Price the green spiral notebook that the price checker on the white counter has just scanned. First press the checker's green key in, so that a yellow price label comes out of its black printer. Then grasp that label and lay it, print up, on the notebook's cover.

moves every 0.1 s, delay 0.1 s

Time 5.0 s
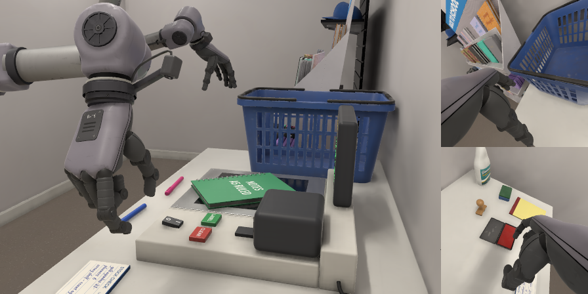C514 R475550374529593521465531412038t515510615i524582616m505543574r489540566l473537560e392503413 L501530581502600499425501434096t515512623i526395624m505394625r484394622l460398603e402501579

B492560499
B492563500
B492564500
B492563500
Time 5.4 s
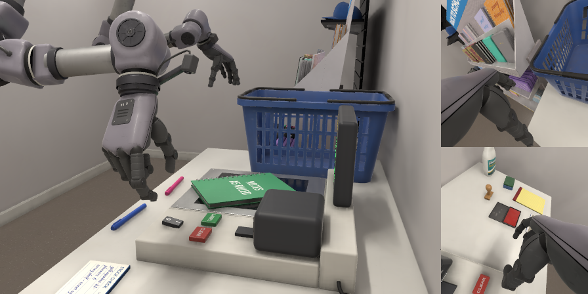C514 R479550401529593521465531412038t515510615i524582616m505543574r489540566l473537560e396504439 L505530608502600499425501434096t515512623i526395624m505394625r484394622l460398603e406501606

B493561499
B494556499
B494549500
B495538500
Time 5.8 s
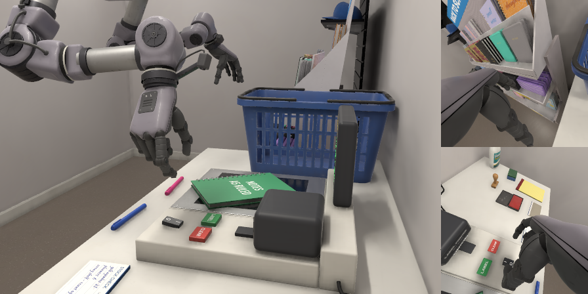C514 R483550427529593521465531412038t515510615i524582616m505543574r489540566l473537560e400504466 L509530635502600499425501434096t515512623i526395624m505394625r484394622l460398603e411501633

B496530500
B498520500
B499508500
hold
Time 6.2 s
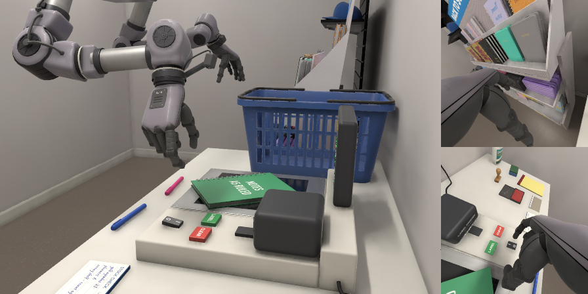C514 R485551439529593521465531412038t515510615i524582616m505543574r489540566l473537560e403504480 L511530646502600499425501434096t515512623i526395624m505394625r484394622l460398603e413501647

hold
hold
hold
hold
R506507500
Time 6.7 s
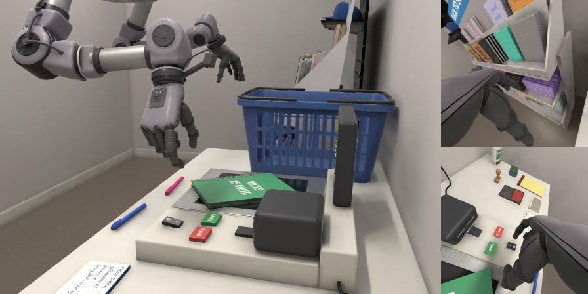C514 R485550438529593521465531412038t515510615i524582616m505543574r489540566l473537560e402504480 L511530645502600499425501434096t515512623i526395624m505394625r484394622l460398603e413501647

R513516501
R518524503500501500500
R520530504
R521533506
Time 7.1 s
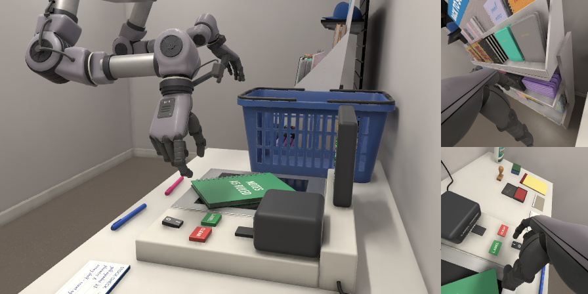C514 R490557438529593521464531412038t515510615i524582616m505543574r489540566l473537560e409507485 L511530646502600499425501434096t515512623i526395624m505394625r484394622l460398603e413501647

R518533506
R513527505
R507518503500501500500
R502509502
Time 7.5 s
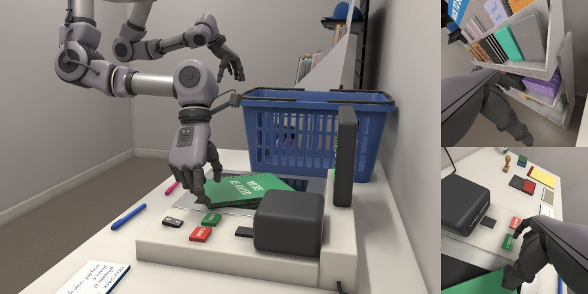C514 R497570441529593521464531412038t515510615i524582616m505543574r489540566l473537560e420511493 L511530646502600499425501434096t515512623i526395624m505394625r484394622l460398603e413501647

R501502501
hold
R500500500
hold
hold
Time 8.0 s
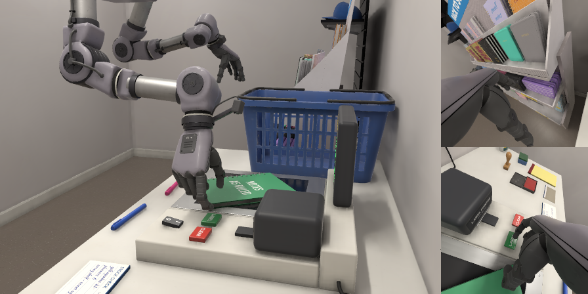C514 R498573441529593521463531412038t515510615i524582616m505543574r489540566l473537560e422511494 L511530646502600499425501434096t515512623i526395624m505394625r484394622l460398603e413501647

R500500499
hold
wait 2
R500501500
R501503501
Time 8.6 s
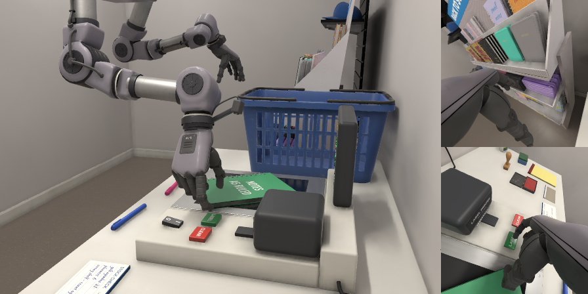C514 R498573441529593521463531412038t515510615i524582616m505543574r489540566l473537560e422511494 L511530646502600499425501434096t515512623i526395624m505394625r484394622l460398603e413501647

R502505502
R502505502499500499500
R501505501
R500506501
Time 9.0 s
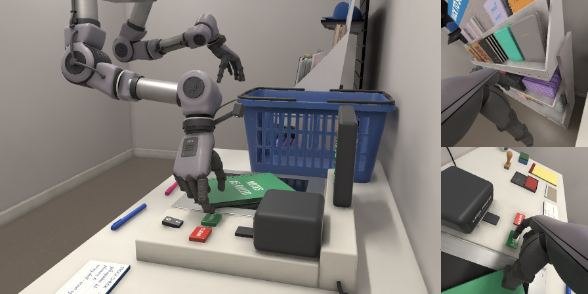C514 R499575442530593521464531412038t515510615i524582616m505543574r489540566l473537560e423511495 L511530646502600499425501434096t515512623i526395624m505394625r484394622l460398603e413501647

R500505500
R500505500
R499506500
R500506500
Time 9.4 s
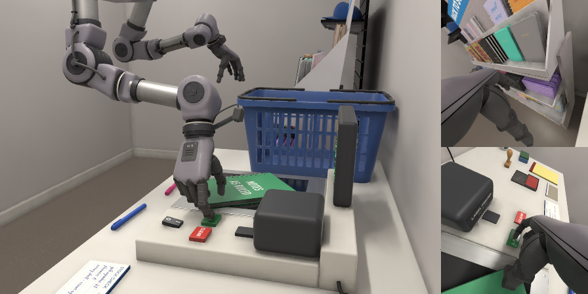C514 R499577442530593520464531412038t515510615i524582616m505543574r489540566l473537560e423511496 L511530646502600499425501434096t515512623i526395624m505394625r484394622l460398603e413501647

R500507500
R500507501i500502501
R500499502
Ri500505503
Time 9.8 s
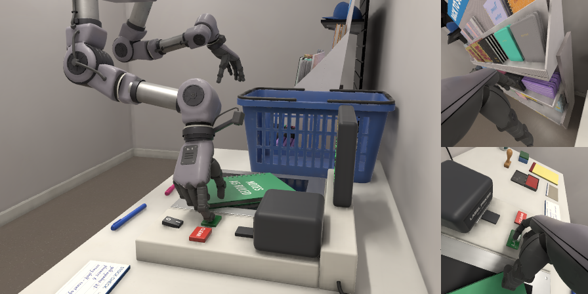C514 R499578441530593520463530412036t515510615i524579615m505543574r489540566l473537560e424511496 L511530645502600499425501434096t515512623i526395624m505394625r484394622l460398603e413501647

Ri500504502
Ri500504501
hold
hold
R500496500i500504501
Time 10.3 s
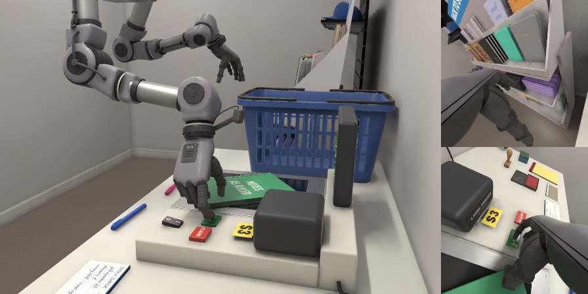C514 R499577442530593520463531412037t515510615i524581617m505543574r489540566l473537560e423511496 L511530646502600499425501434096t515512623i526395624m505394625r484394622l460398603e413501647

R500490500i500505501
R500488500
R500489500i500499499
R500493500i500497499
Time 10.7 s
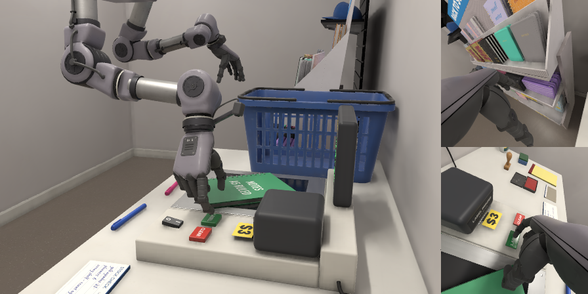C514 R499573442530593520464531412040t515510615i524586618m505543574r489540566l473537560e422511495 L511530646502600499425501434096t515512623i526395624m505394625r484394622l460398603e413501647

hold
R500500500
Ri500499500
R501500498t500499502i500501502
R505499491498501500500t500497505i500504505
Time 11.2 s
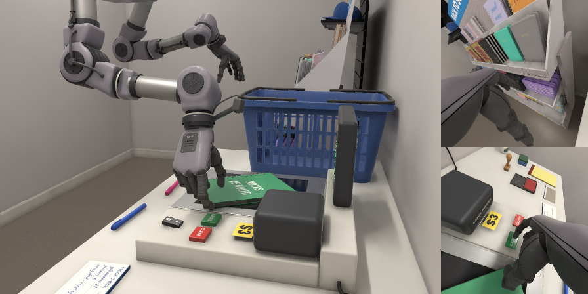C514 R499572442530593521464531412038t515510615i524583617m505543574r489540566l473537560e422511495 L511530646502600499425501434096t515512623i526395624m505394625r484394622l460398603e413501647

R511497481495501500500
R516498471492500499500
R520500465489501499500t500499502i500500501
R521504466485502499500t500499501
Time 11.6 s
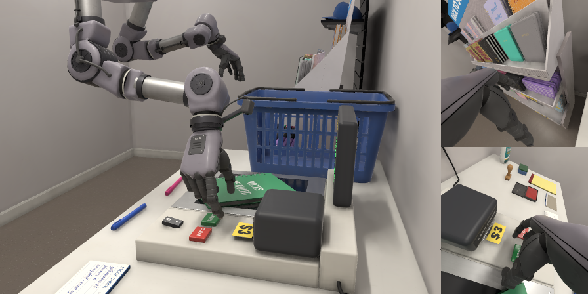C514 R504572432531594512463523410043t515507620i524587622m505543574r489540566l473537560e427510492 L511530646502600499425501434096t515512623i526395624m505394625r484394622l460398603e413501647

R521509472484501499500
R514512484487501499500
R508511494491501499500
R503507499495500499500
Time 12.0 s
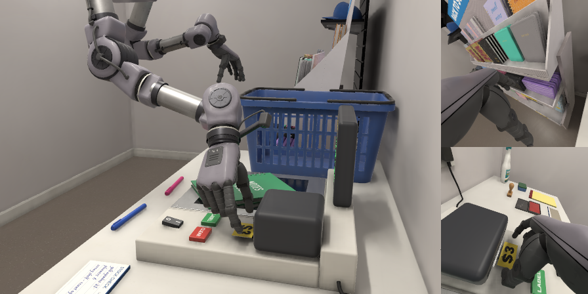C514 R512575421532595493461506408044t515506621i524587622m505543574r489540566l473537560e439508491 L511530646502600499425501434096t515512623i526395624m505394625r484394622l460398603e413501647

hold
hold
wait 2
R500500501
hold
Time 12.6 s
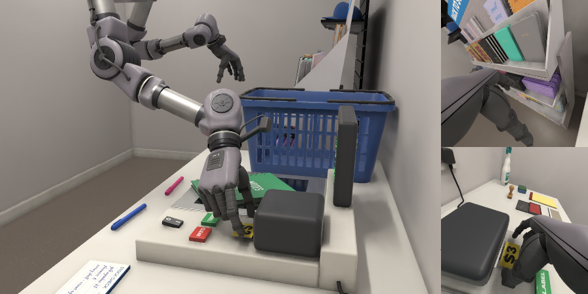C514 R512576420533594490462503408044t515506621i524587622m505543574r489540566l473537560e440508492 L511530646502600499425501434096t515512623i526395624m505394625r484394622l460398603e413501647

hold
hold
R500502500
R500504500499500500500
R501505500
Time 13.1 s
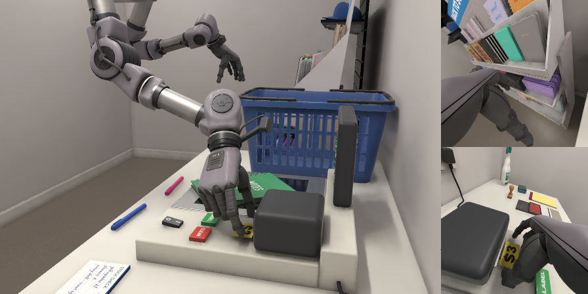C514 R512577421533594490462503408044t515506621i524587622m505543574r489540566l473537560e441508492 L511530646502600499425501434096t515512623i526395624m505394625r484394622l460398603e413501647

R501505500
R500505500
R499506500
R500506500
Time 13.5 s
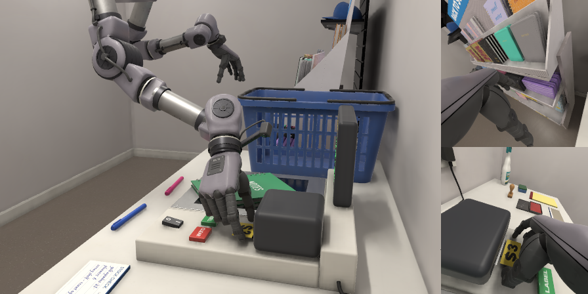C514 R512579421533594489462503408044t515506621i524587622m505543574r489540566l473537560e442508492 L511530646502600499425501434096t515512623i526395624m505394625r484394622l460398603e413501647

R500505500
R499500500
R499500501
hold
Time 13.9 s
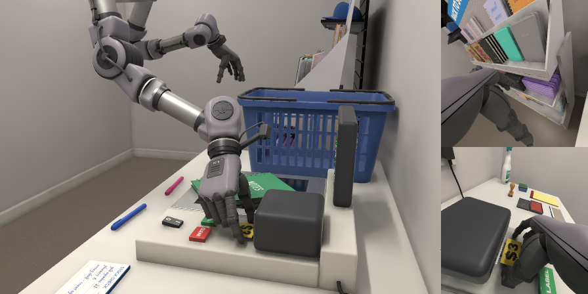C514 R512580421533594490462503408044t515506621i524587622m505543574r489540566l473537560e442508492 L511530646502600499425501434096t515512623i526395624m505394625r484394622l460398603e413501647

hold
R500500500
hold
Rt500503495i500496495
R500501500t500505493i500495493
R501502500t500505493i500495493
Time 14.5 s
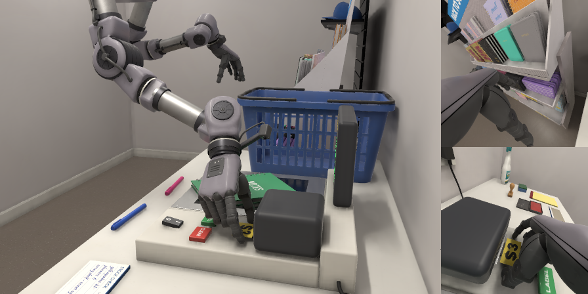C514 R512580421533594489462503408042t515507620i524585621m505543574r489540566l473537560e442508492 L511530646502600499425501434096t515512623i526395624m505394625r484394622l460398603e413501647

R501503500t500505493i500496493
R500503500t500505494i500495494
Rt500505496i500495496
R500501500t500505498i500495499
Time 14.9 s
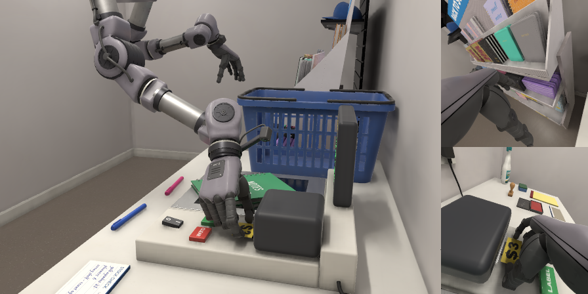C514 R512581421533594489462503408032t515514610i524578611m505543574r489540566l473537560e443508492 L511530646502600499425501434096t515512623i526395624m505394625r484394622l460398603e413501647

R500501500t500501500i500498500r500500499
Rt501502500i500497499m500500497r500500497l500500498
hold
Rt500502500i500497499m500500497r500500497l500500497
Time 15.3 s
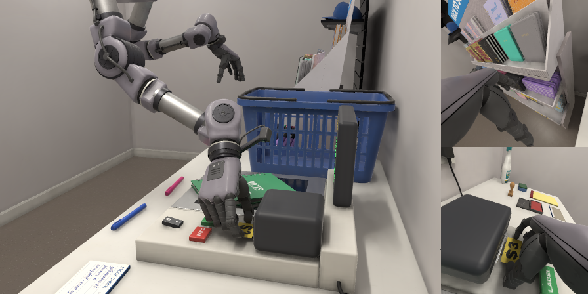C514 R512581421533594489462503408031t515515609i524578610m505543574r489540565l473537559e443507492 L511530646502600499425501434096t515512623i526395624m505394625r484394622l460398603e413501647

Rm500500497r500501498
hold
R499497501500499500500m500500498r500501498l500501499
R496491502500498500500
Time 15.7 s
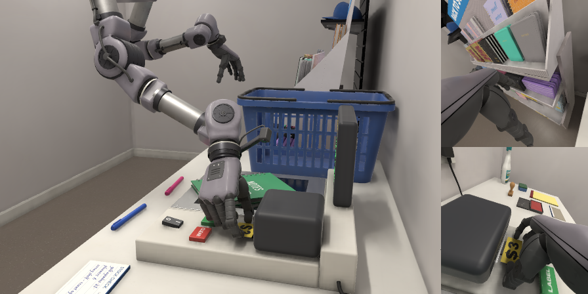C514 R512581421533594489462503408031t515515609i524578610m505543569r489541562l473537556e443508492 L511530646502600499425501434096t515512623i526395624m505394625r484394622l460398603e413501647

R489483506500494500500
R482476514500487500500
R479476526500484500500
R482481537500484500500
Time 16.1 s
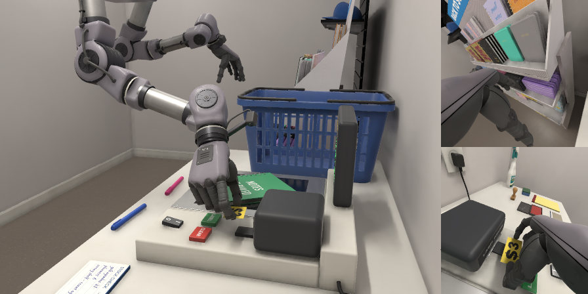C514 R507573426534594494475503403031t515515609i524578610m505543569r488541560l473538555e431510494 L511530646502600499425501434096t515512623i526395624m505394625r484394622l460398603e413501647

R488488544500485500500
R493494547500487500500
R497499549500488500500
R500502549500489500500
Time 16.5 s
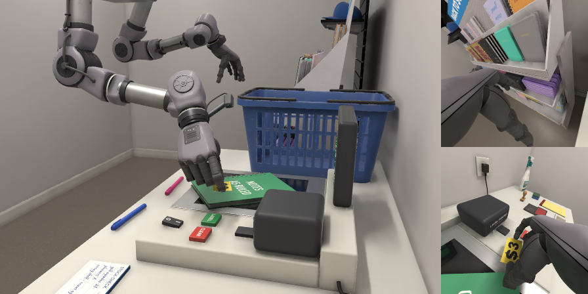C514 R502568445534594500496502400031t515515609i524578610m505543569r488541560l473538555e414513504 L511530646502600499425501434096t515512623i526395624m505394625r484394622l460398603e413501647

R502507548501489500500
R505512546501488499500
R505515538500488499500
R503518525500489500500
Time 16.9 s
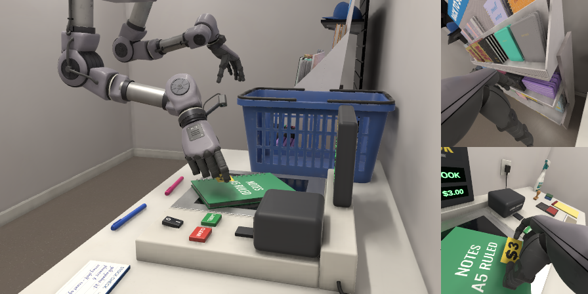C514 R503572466533594507513502401031t515515609i524578610m505543569r488541560l473538555e410513520 L511530646502600499425501434096t515512623i526395624m505394625r484394622l460398603e413501647

R501514511501493500500
R500506503501497500500
hold
hold
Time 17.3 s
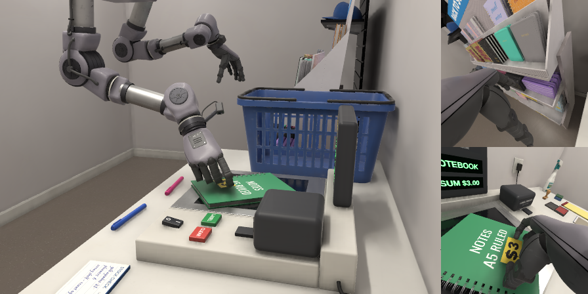C514 R503576471532594510522503403031t515515609i524578610m505543569r488541560l473538555e410513524 L511530646502600499425501434096t515512623i526395624m505394625r484394622l460398603e413501647

hold
hold
hold
R501500499
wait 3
R500501500
R500503500
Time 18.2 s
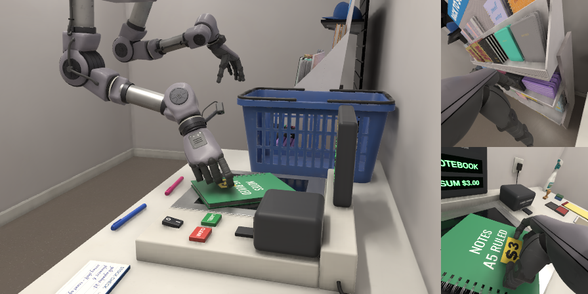C514 R503576471532594510522503402031t515515609i524578610m505543569r488541560l473538555e410513524 L511530646502600499425501434096t515512623i526395624m505394625r484394622l460398603e413501647

R500505500
R500506500499500499500
R500506500
R499506501
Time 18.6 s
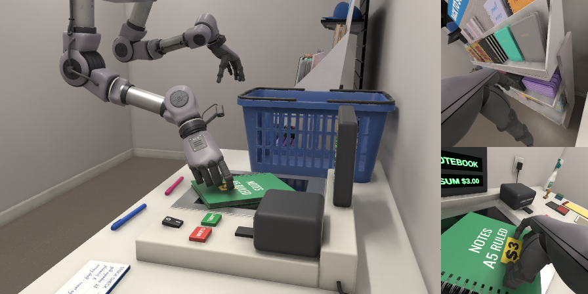C514 R504578471533594510522502402031t515515609i524578610m505543569r488541560l473538555e410513523 L511530646502600499425501434096t515512623i526395624m505394625r484394622l460398603e413501647

R500500500
R500499500
hold
hold
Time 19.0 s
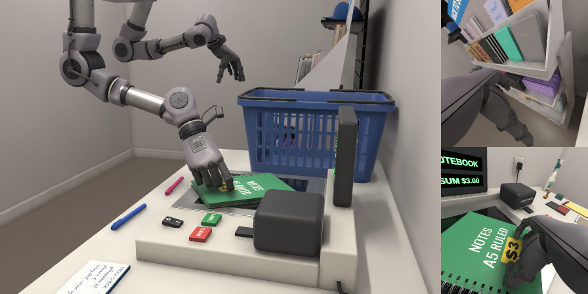C514 R504579471533594510522502402031t515515609i524578610m505543569r488541560l473538555e410513523 L511530646502600499425501434096t515512623i526395624m505394625r484394622l460398603e413501647

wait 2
R500499500i500498500
R500497500t500501500i500499500
R500496500t500500501i500500501
R500496500t500499501i500501501
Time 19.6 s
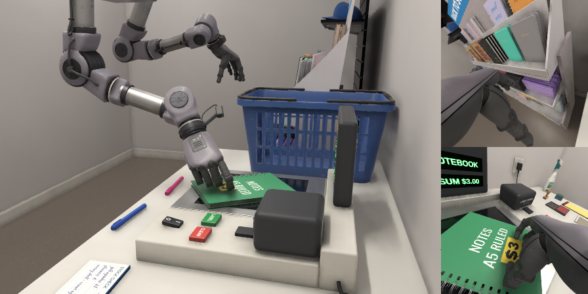C514 R504578471533594509522502402031t515515609i524578610m505543569r488541560l473538555e410513524 L511530646502600499425501434096t515512623i526395624m505394625r484394622l460398603e413501647

R500495500t500498502i500502502
R500492500t500497504i500504506m500500502r500499502l500500502
R498485501t500493509i500504508m500500504r500499504l500499503
R495477502t500491512i501509512m500500504r500499504
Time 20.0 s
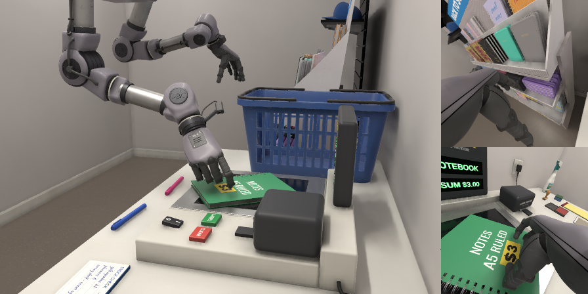C514 R504575471533594509522502402034t515513612i524580614m505543569r489541561l473538556e410513524 L511530646502600499425501434096t515512623i526395624m505394625r484394622l460398603e413501647

R489469503t500491509m500500503r500500503l500500502
R483462505t500491505i500507505m500500502r500500502
R476463508i500506501l500500501
R473468509
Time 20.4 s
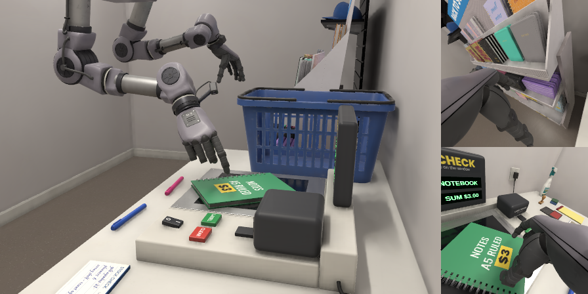C514 R499562472533594509522502402051t515501624i524591626m505543573r489540565l473538559e404512528 L511530646502600499425501434096t515512623i526395624m505394625r484394622l460398603e413501647

R474476508
R479484506
R489493503
R497498501
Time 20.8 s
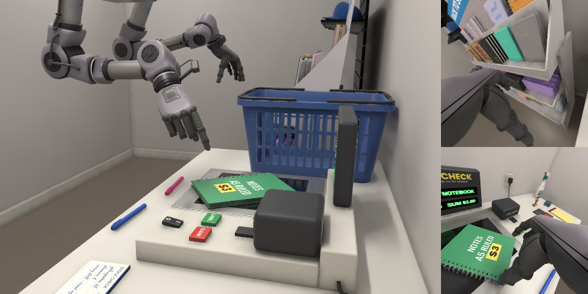C514 R488551475533594509522502402056t515498625i525595626m505543574r489540566l473538559e394508533 L511530646502600499425501434096t515512623i526395624m505394625r484394622l460398603e413501647

hold
hold
hold
hold
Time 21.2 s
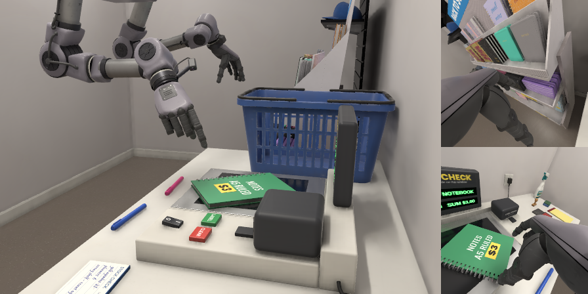C514 R487551476533594509522502402056t515498625i525595626m505543574r489540566l473538559e393508533 L511530646502600499425501434096t515512623i526395624m505394625r484394622l460398603e413501647

hold
hold
hold
hold
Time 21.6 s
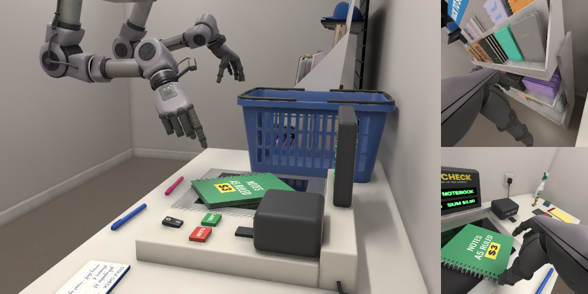C514 R487551476533594509522502402056t515498625i525595626m505543574r489540566l473538559e393508533 L511530646502600499425501434096t515512623i526395624m505394625r484394622l460398603e413501647

hold
hold
hold
hold
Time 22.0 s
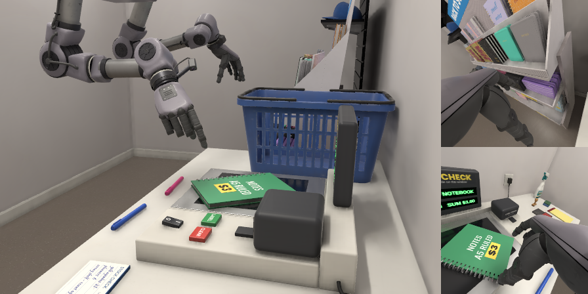C514 R487551476533594509522502402056t515498625i525595626m505543574r489540566l473538559e393508533 L511530646502600499425501434096t515512623i526395624m505394625r484394622l460398603e413501647

done
